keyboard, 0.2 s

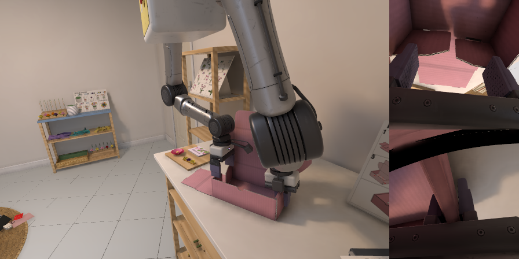R 265 461 590, 9 99 -7, 79 -11 -61, 14. L 84 405 729, 1 100 -1, -61 0 -80, 93. Base. Camera 1293, -2 31 95, 100 7 0

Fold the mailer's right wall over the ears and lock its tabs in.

R> d1 f7 x5
